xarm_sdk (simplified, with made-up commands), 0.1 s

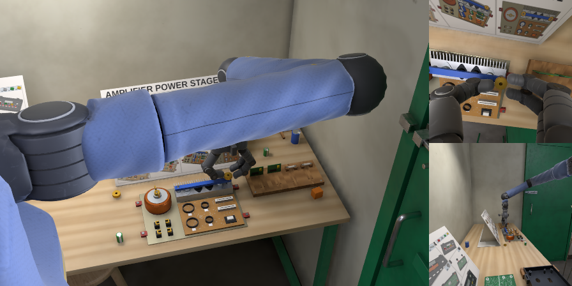R 508 -664 62, 1 1 -100, 4 -100 0, 22, tips 0 -23 159, 15 21 160, -15 21 160. Base. Camera -591 -313 1180, 73 -21 -65, -27 -96 -1
arm.set_servo_cartesian([508.1, -663.6, 61.8, -179.7, -0.4, 2.4])
arm.set_gripper_position(121)
arm.move_thumb(0.0, -23.0, 158.9)
arm.move_index(15.2, 20.9, 160.0)
arm.move_middle(-15.2, 21.3, 159.8)
base.move(0.0, 0.0, 0.0)

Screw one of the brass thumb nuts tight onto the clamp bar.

arm.set_servo_cartesian([507.8, -663.5, 61.9, -179.7, -0.4, 2.4])
arm.set_gripper_position(108)
arm.move_thumb(0.0, -21.0, 158.9)
arm.move_index(15.2, 18.9, 160.0)
arm.move_middle(-15.2, 20.3, 159.8)
